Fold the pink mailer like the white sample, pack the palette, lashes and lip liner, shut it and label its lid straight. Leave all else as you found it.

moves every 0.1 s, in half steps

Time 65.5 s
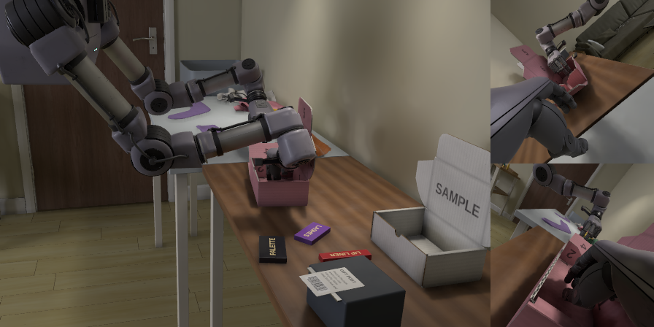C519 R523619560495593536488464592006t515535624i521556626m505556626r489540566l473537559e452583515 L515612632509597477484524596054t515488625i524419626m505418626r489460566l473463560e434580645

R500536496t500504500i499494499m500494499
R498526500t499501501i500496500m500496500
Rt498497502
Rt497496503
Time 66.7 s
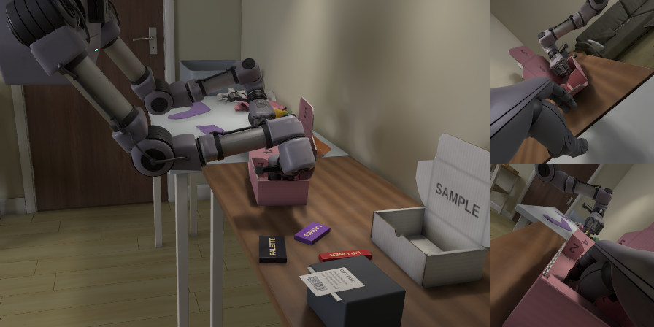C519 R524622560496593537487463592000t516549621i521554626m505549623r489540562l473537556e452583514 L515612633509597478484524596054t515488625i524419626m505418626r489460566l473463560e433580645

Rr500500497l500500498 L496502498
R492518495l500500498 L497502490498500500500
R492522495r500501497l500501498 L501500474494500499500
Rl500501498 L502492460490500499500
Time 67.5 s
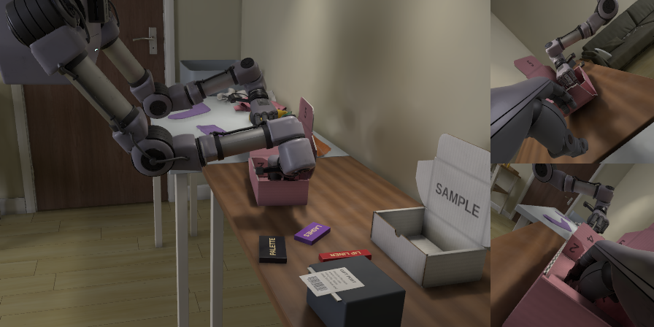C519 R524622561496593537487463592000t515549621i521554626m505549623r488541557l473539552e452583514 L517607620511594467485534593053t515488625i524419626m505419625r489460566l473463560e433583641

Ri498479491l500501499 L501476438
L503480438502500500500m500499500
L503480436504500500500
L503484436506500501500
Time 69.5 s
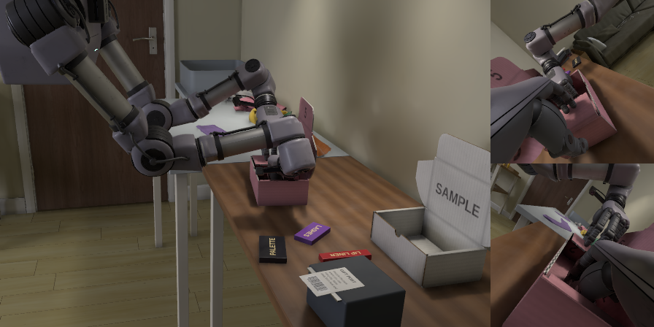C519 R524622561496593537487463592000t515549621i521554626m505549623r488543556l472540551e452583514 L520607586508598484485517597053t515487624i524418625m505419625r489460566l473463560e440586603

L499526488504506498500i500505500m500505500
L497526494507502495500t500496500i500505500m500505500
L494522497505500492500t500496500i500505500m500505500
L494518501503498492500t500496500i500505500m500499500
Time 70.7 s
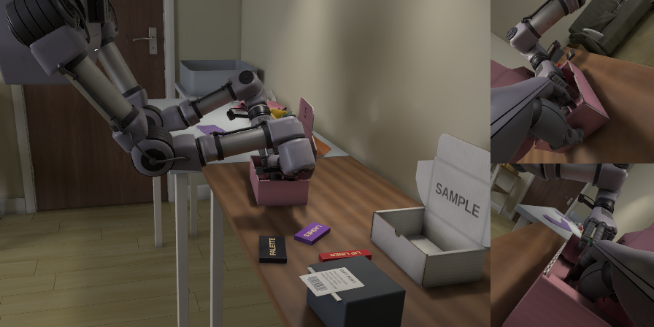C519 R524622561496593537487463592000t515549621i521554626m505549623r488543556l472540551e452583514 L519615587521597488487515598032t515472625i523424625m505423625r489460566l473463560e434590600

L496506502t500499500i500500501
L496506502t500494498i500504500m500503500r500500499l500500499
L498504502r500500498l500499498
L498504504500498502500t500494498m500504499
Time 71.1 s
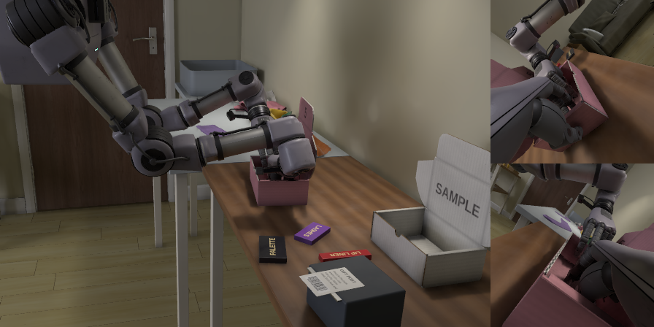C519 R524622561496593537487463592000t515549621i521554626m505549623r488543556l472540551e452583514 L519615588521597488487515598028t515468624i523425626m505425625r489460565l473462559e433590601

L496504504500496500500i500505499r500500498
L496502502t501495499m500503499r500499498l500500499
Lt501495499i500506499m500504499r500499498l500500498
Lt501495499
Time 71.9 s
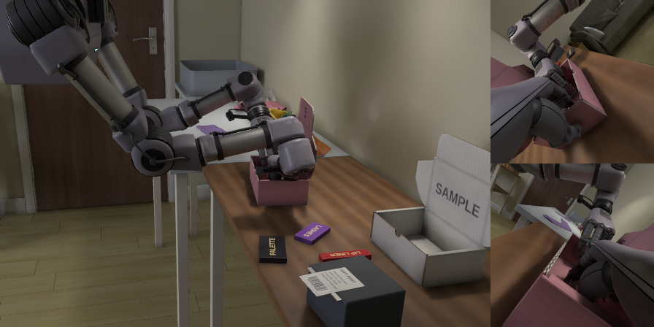C519 R524622561496593537487463592000t515549621i521554626m505549623r488543556l472540551e452583514 L519616588521597489486514598020t515464623i523429625m505429624r489459561l473462555e433590601

Lt502488496i499507498m500506498l500499499
Lt502487496i500507499
Lt502486495i500507498m500506498r500499499
Lt502485495i500507499l500500499
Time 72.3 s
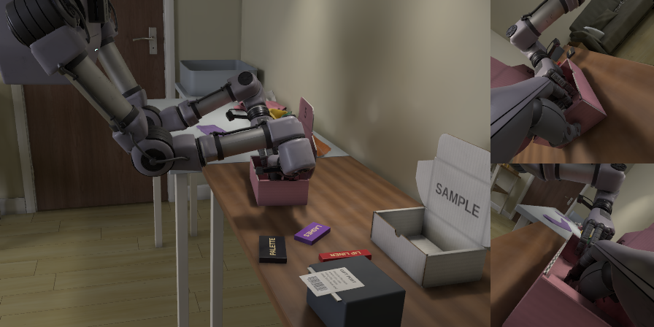C519 R524622561496593537487463592000t515549621i521554626m505549623r488543556l472540551e452583514 L519616588521597489486514598015t515463623i522432625m505432623r488458560l473461554e433590601

Lt502484494i500507498m500506499
Lt503483493i499508498m500507498r500500499l500500499
Lt503481493i499509498m500508498
Lt503480492r500500499
Lt503479491i499510497m500508497l500500499
Lt503477491i499511497m500509497r500500499
Lt503476490i499512497m500510497l500499499
Lt504475489m500510496r500499499
L498502498496500498500
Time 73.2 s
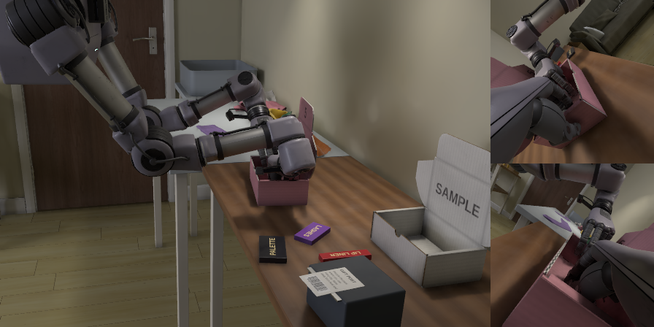C519 R524622561496593537487463592000t515549621i521554626m505549623r488543556l472540551e452583514 L519615588521597489486514598014t515462623i522433625m505433624r488458557l472460552e433590601

L496500500487498493500t504473488i499513496m500511496r500499499l500500499
L496500502479498490500
L496498504477498489500t504473487m500512495r500500499
L496498504477498489500
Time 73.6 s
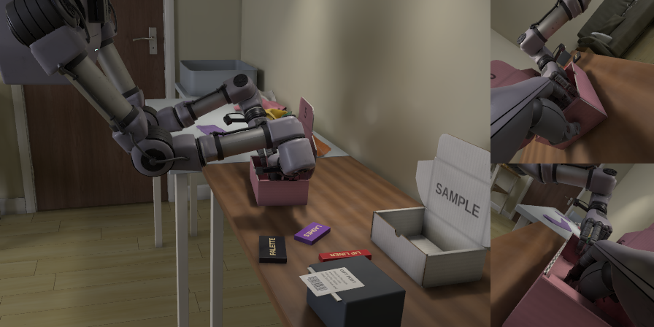C519 R524622561496593537487463592000t515549621i521554626m505549623r488543556l472540551e452583514 L519616589527594478486527595013t514461623i522433625m505432625r488457557l472460551e429593608

L496496504479498490500
L498496502483498492500
L498494500488498495500t505475488i499513496m500514494
L498494498498502502500
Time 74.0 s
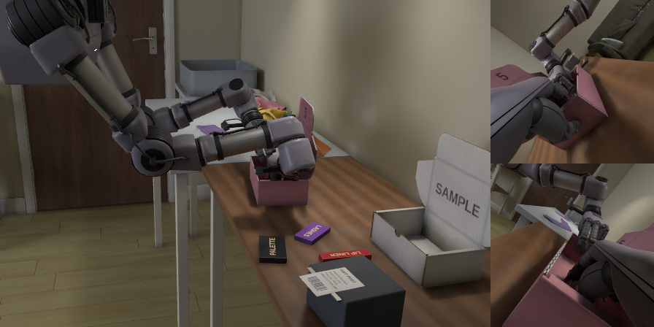C519 R524622561496593537487463592000t515549621i521554626m505549623r488543556l472540551e452583514 L519616590533589468486538591005t515458622i522439624m505436624r488457556l472460551e425594614

L500498496507504511500
L503500494512506517500t504475488m500512495
L501504494516506522500
L501510494520504522500
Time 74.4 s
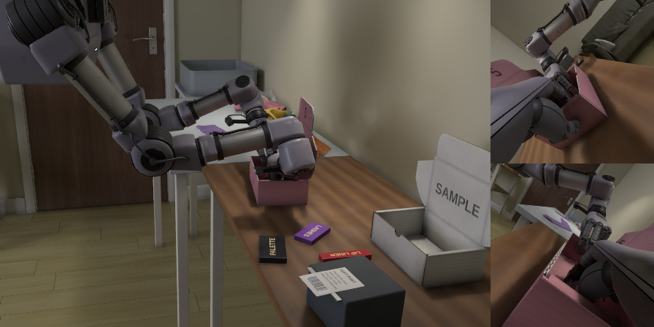C519 R524622560496593537487463592000t515549621i521554626m505549623r488543556l472540551e452583514 L519616590522594474486530595004t515457622i522439624m505437623r488457556l472460551e431591611

L499516492520504520500
L497520492518504518500
L495524493516502516500
L495526493513500511500i499511496m500510496
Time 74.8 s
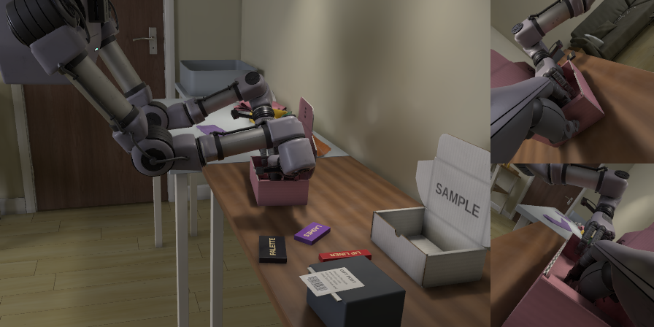C519 R524622561496593537487463592000t515549621i521554626m505548622r488543556l472540551e452583514 L519616589511598485486516598003t515457622i522439624m505437623r488457556l472460551e437588605

hold
hold
L492522495t503481491i499508497m500508497
L492518495t501493497i500503499m500503499
L492516495501500506500t500501500i500499500m500500501
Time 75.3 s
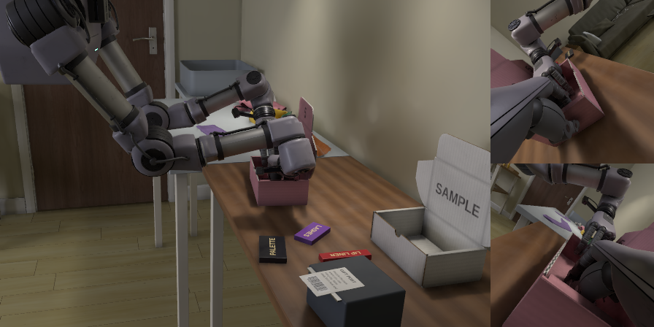C519 R524622561496593537487463592000t515549621i521554626m505549622r488543556l472540551e452583514 L519616589510599488486514598004t515457622i522438624m505437623r488457556l472460551e438588603

L492512495m500499500
L492508495i500499500
L494498497t501500500i500499500m500499500
L494466497t500502500i500497500m500497500
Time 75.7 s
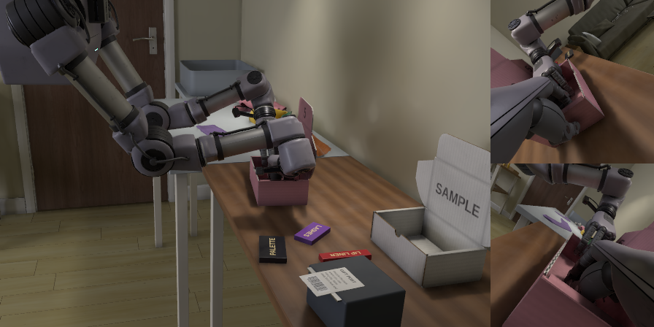C519 R524622560496593537487463592000t515549621i521554626m505549623r488543556l472540551e452584514 L519616589508599488486513598009t514460623i522437624m505436623r488457556l472460551e438588603

L496432500t501510500i501492501m500492501r500501503l500501502
L501414508500500502500t501519500i501490501m500489501r500501505l500501504
L506420523498500502500t501517501i501492501m500492502r500501505l501502505
L518444556492502503500t500510501r500501505l500501505
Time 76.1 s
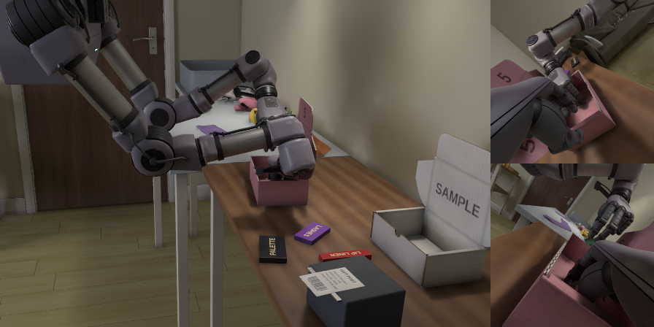C519 R524622560496593537487463592000t515549621i521554626m505549623r488543556l472540551e452583514 L520600591507599487486514598034t515476623i523427625m505426624r488458560l473462555e443584606

L531468586487504505500i500499500m500500501r500501505l500501504
L543478601485502506500i500501500r500501504l500500503
L551482592487502507500m500502500
L568488562493502505500m500502500
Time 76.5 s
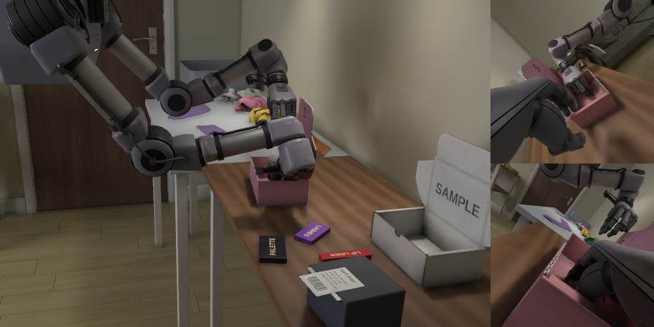C519 R524622560496593537487463592000t515549621i521554626m505549623r488543556l472540551e452583514 L528593610503598478487522597037t515479624i523427625m505426625r489460565l473462559e452575626

L585492533500502504500
L574496490502500504500
L549500459504500502500
L511506449502500498500
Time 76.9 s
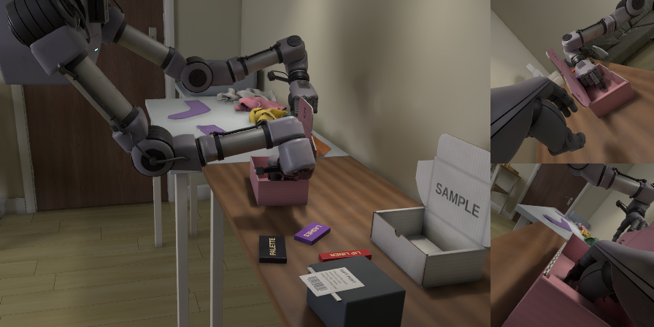C519 R524622560496593537487463592000t515549621i521554626m505549622r488543556l472540551e452583514 L543592611499597478487522597037t515479624i523427625m505427625r489460565l473462559e467558624

L478508459501498494500
L452510477497494488500
L445510486494492483500
L445512486488488479500
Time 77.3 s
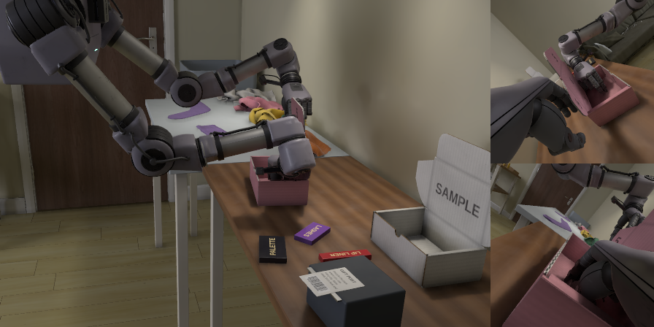C519 R524622560496593537487463592000t515549621i521554626m505549622r488543556l472540551e452583514 L537593605508597476486525596036t515479624i523428625m505427625r489460566l473462559e457571622

L446516480485486474500
L451516473483484472500
L460514464481484472500
L472508459481482472500i500497501
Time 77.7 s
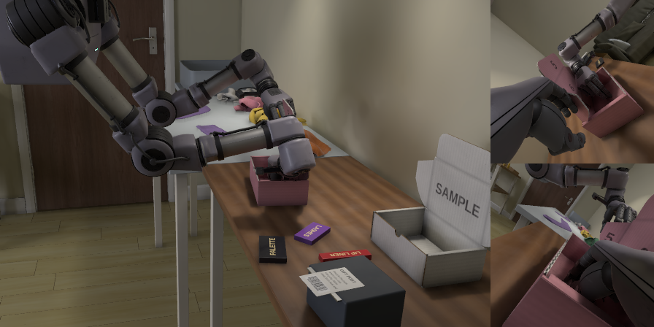C519 R524622560496593537487463592000t515549621i521554626m505549622r488543556l472540551e452583514 L528595600531590468481539590035t515479624i523430625m505427625r489460566l473462559e437586624

L486506458483480472500
L499506458483480474500i500496501
L509504455485480474500i500499500
L519506456488480477500m500495501
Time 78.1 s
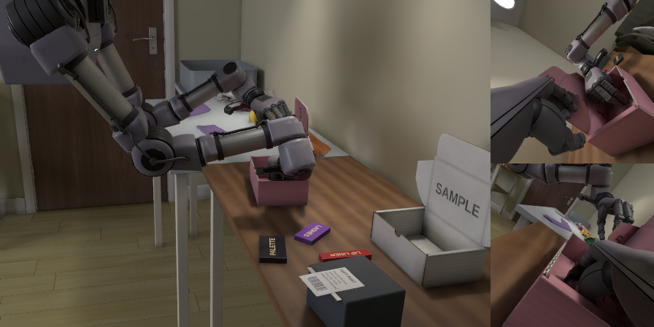C519 R524622560496593537487463592000t515549621i521554626m505548622r488543556l472540551e452583514 L528595593550579464477552583035t515479624i523426626m505432624r489460566l473462559e425593617

L527506459490482479500i500501499m500494501
L534506465492484479500m500494501
L537508472496486481500i500501500m500494501
L526506483497492490500m500494502
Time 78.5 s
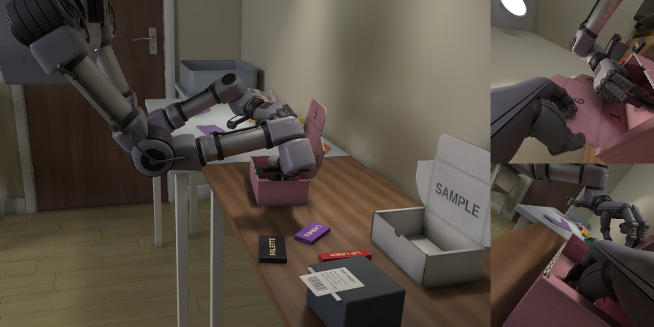C519 R524622560496593537487463592000t515549621i521554626m505549622r488543556l472540551e452583514 L536596585567567467476561576036t515479624i523427625m505429624r489460566l473462559e423595607

L511502491498498496500
Lm500495502
hold
L498502498i500501500m500498501
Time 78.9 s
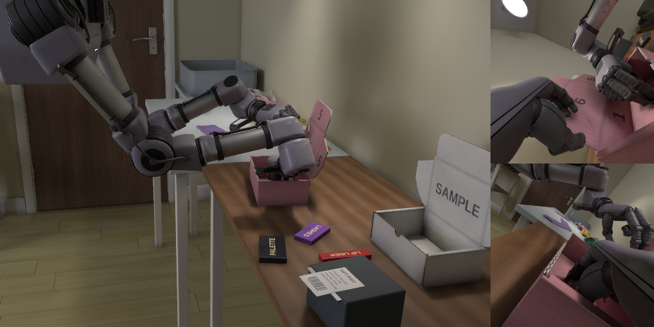C519 R524622560496593537487463592000t515549621i521554626m505549622r488543556l472540551e452583514 L538596584569565467477562575036t515479624i523428625m505427625r489460566l473462559e423595606

L484500496502504504500t500496500i500505500m500504500
L466496494501510508500m500505500
L456494495501514508500i499505500m500505500
L452494495501516510500t500497500i499505500m500505500
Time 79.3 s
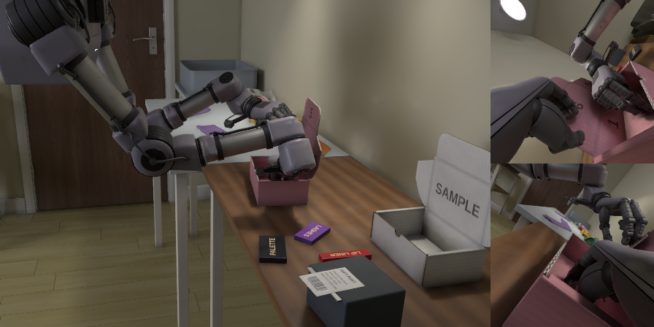C519 R524622560496593537487463592000t515549621i521554626m505549622r488543556l472540551e452583514 L531594583563568463480561577027t515475624i522433625m505433625r489460566l473462559e421595607

L454494495501516510500t500497500i499505500m500504500
L454492495501516512500i499506500m500504501
L456494497500518514500t500497500i499506499m500504500
R492522495 L458498500502522516500t500497500i499506499m500505500
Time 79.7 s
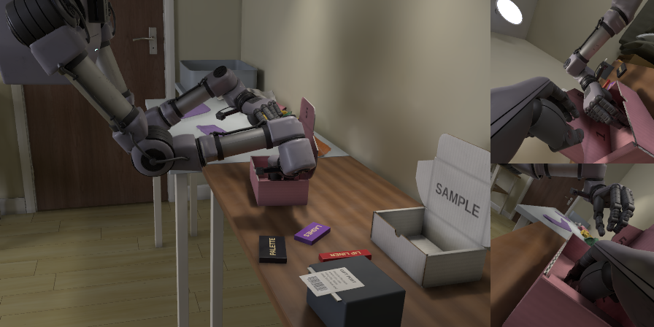C519 R524622560496593537487463592000t515549621i521554626m505549622r488543556l472540551e452583514 L523593582554573457483559579019t515473624i522440625m505438626r489460566l473462559e419596611

R494494495 L461504504504526521500t500496501i500505500m500506500
R496458498 L467506505503526525500t500496500m500505500
R500422498 L479504504502518518500t500496500i500504500m500505500
R505410494 Lt500494500i500505500m500505500
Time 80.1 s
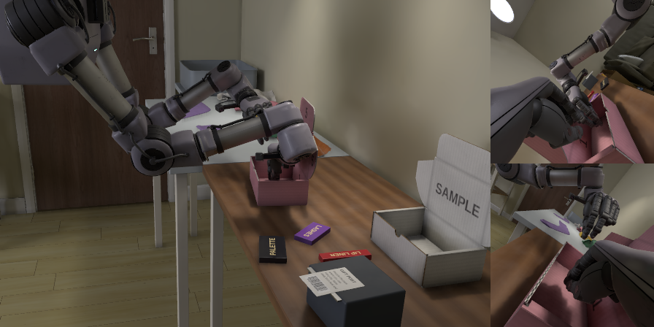C519 R523612560495593536488464592000t515548621i521554626m505547623r488543556l472540551e452583515 L515594583534580452489555583007t515468624i521446625m505445625r489460566l473462559e423594617

R499414472 Li500505500m500505500
R490428447498502498500 Lt500495500m500504500
R490448423499506494500 Lt500495500
R495468411497508492500 Lt500495500
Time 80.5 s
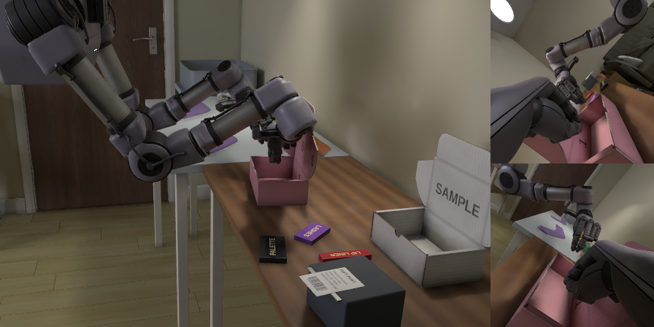C519 R522598547500594535490465593000t515548621i521554626m505547623r488543556l472540551e452585509 L515594583534580451489555583000t515462625i521449626m505449626r489460566l473462559e424594617

R500482405497510490500t503517492i499483493m500491496r500501498l500501499 Lt500495500
R504488404497510488500t501508496i499488495m500496498l500501498 Lt500493498i500503499m500503499
R520490410495508493500t500500499i499493497m500500501r500501498 Lt501485494i499508497m500507496r500500498l500500498
R541490420492504501500t499495500i500496499m500503501 Lt501489496i499506498m500505498r500500497
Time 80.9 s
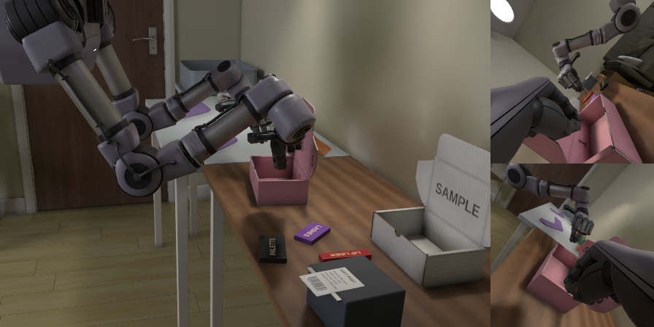C519 R525595527508595531494469595000t516546622i521554626m505547624r488544554l472541549e451586490 L515594583534580451489555583000t515458624i521449626m505451625r489460565l473462558e424594617

R568488431489500511500i500497499r500499502l500499502 Lt501497499i500503499m500500499l500500497
R580488448488496517500t499496501m500502501r500498504l500499504 Lr500500497
R558490470491496513500i500497499r500498505l500498504 Lr500500497l500500498
Rr500499504l500499503 Lm500501500r500499498l500499498
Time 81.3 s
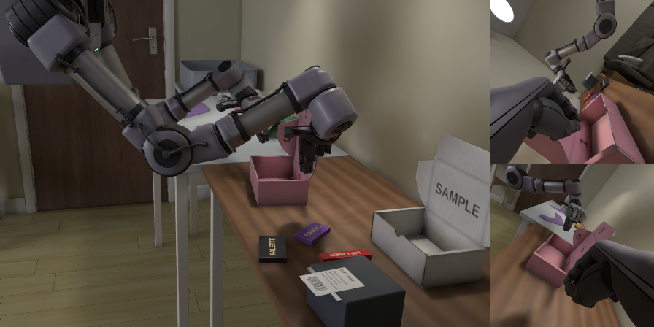C519 R538592518499597525494475597000t516544621i521553626m505548624r488542558l472540552e466574486 L516594583534580452489555583000t515459624i521449626m505450624r489460561l473462556e424594617

Lt500497499
R496504502t499498500l500500501
Rr500500501 Li500502499
hold
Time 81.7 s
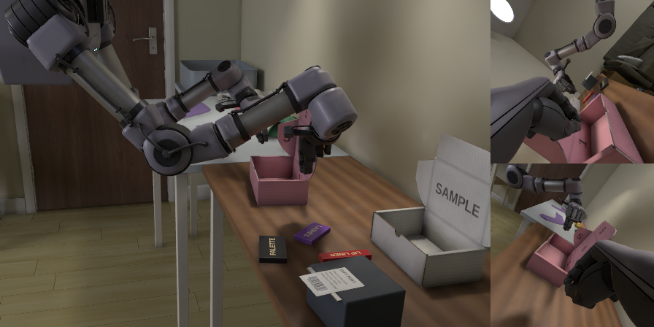C519 R538593518499597524494476597000t515543621i521553626m505548625r488542560l473539554e467573486 L515594583534580451489555583000t515459624i521449626m505451625r488459560l473461554e424594617

R500500500
R500500500 L502502498
L504500498i500503499
Lt501496499
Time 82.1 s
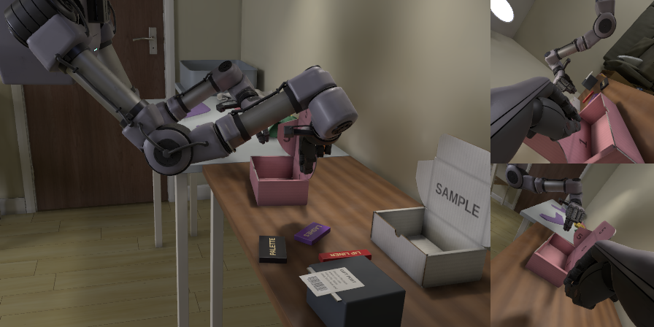C519 R538593518499597524494476597000t515542621i521552626m505549625r488542560l473539554e467573487 L516594583534580451489555583000t515459624i521448626m505451625r488459560l473461554e424594617

Rt499500501
R500500500
R508500501t499499501l500500501 L501506492500502502500
R536498502498500502500t499493501i500504501m500507501r500499502l500499502 L510526459503510508500
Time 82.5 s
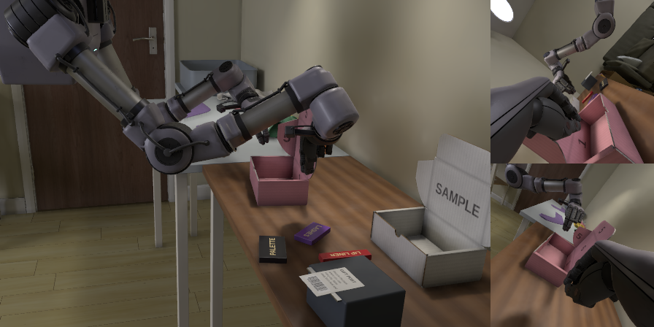C519 R539593518498597524494476597000t515543622i521553626m505549625r488542560l473539554e467573487 L516595582533581451489555583000t515459624i521448626m505451625r488459560l473461554e424594616

R566496505496500504500t499483502i501513502m500516502r500499504l500499504 L520546428504516515500
R582494505496500504500t499479501i502520500m500520501r500499505l500499504 L524556422502516514500
R574496506496500504500i501516500m500517499 L519560438503510510500
R540500506496500502500t500492500i501512499 L508566463503506506500
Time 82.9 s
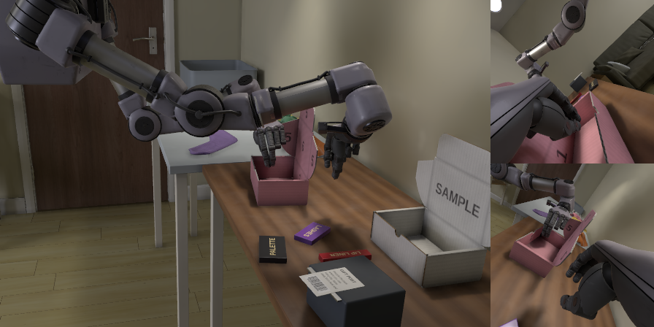C519 R555592519495598522495478597034t514522623i523571627m505570626r489540565l473538559e481555492 L520608566520584450493552585000t515459624i521448626m505451625r488459560l473461554e432591601

Rt501497500i500504499r500500501l500500501 L504568480502502502500
R498502500i500500499m500501500 L501564492
L500556500
Rt501501501 L502546504
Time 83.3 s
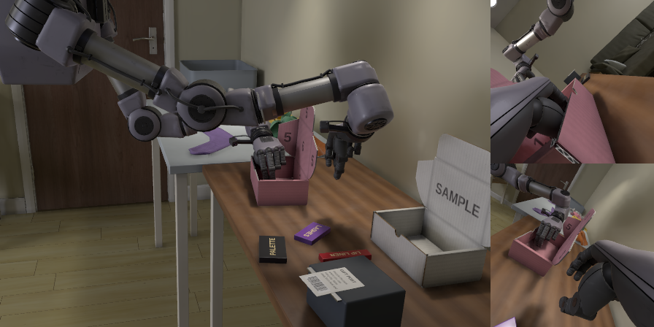C519 R555592519495598521495479598037t515520624i523573626m505573625r489540566l473538560e482552493 L520621565519585450493552585000t515458624i521448626m505450625r488459560l473461554e433590600

Rt500501501 L500534504
L498522502t501494497i499507497m500505497l500500501
Lt502485492i499514494m500511494l500500501
Lt503478486i498520491m500516490r500500498l500500499
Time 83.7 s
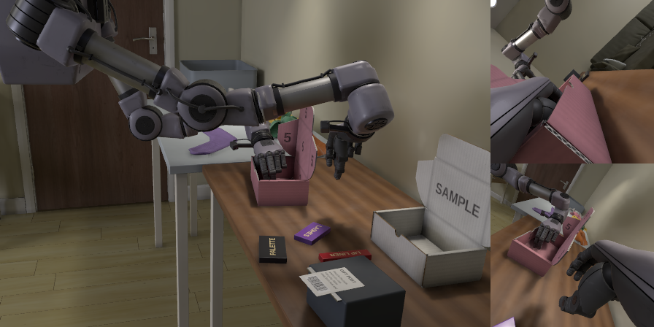C519 R555592519495598521495479598036t515521624i523573626m505573625r489540566l473538560e482552493 L521622566520584450493552585000t515452621i521446626m505450625r488459560l473461555e433590601

Lt503479487m500515491r500499497l500499498
Lt503482490i498519492m500515492
Lt502487494i499516494m500512494l500499498
R496500500 Lt502492497i499513496m500509497l500500499
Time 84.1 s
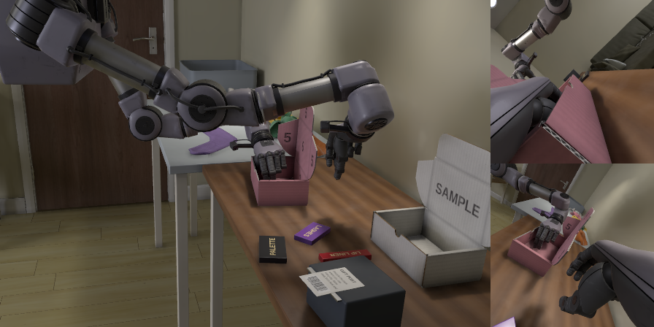C519 R555592519495598521495479598036t515521624i523573626m505573625r489540566l473538560e482552493 L521622565520584450493552585000t515452621i521447626m505451624r488458557l472460553e433590601

Lt501497500i499510497m500506498r500501501
R496502498 Lt501500501i499509497m500504499r500501502l500501502
Lr500501503l500501503
Lt501499500i499507497m500503498r500501503
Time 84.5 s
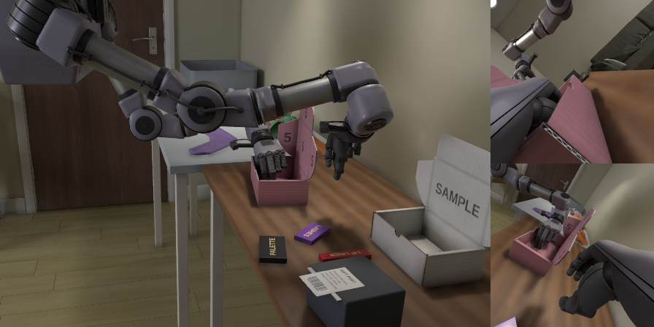C519 R555592519495598521495479598036t515521624i523573626m505573625r489540566l473538560e482553493 L521622565520584450493552585000t515453622i521446626m505451626r488459560l473461555e433590601

Lt501498500i499508497
R492500519 L494518499t501497499m500504497r500500501
R483502546 L494522499t501496499i499509497m500505497
R471504549502502498500 Lt501495498i499510496
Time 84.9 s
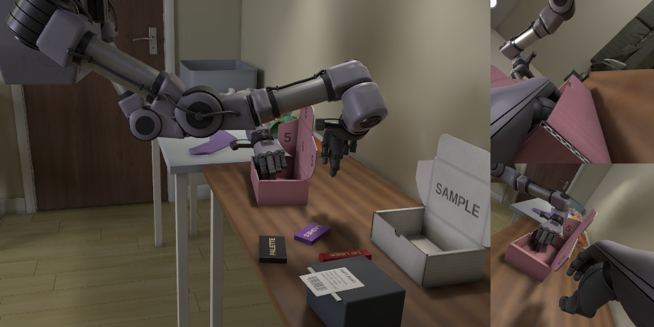C519 R552592525496598521495479598036t515521624i523573626m505573625r489540566l473538560e480556496 L521622566520584450493552585000t515452621i521446627m505449625r489459561l473461555e433590601

R459506526505504492500 Lt502494498m500506496r500500499
R449508507507506489500 Lt501500501i499510497m500506498
R444508500510508485500 Lt501501501i499509497r500500501
R445510502514510481500 Li499508497m500504498
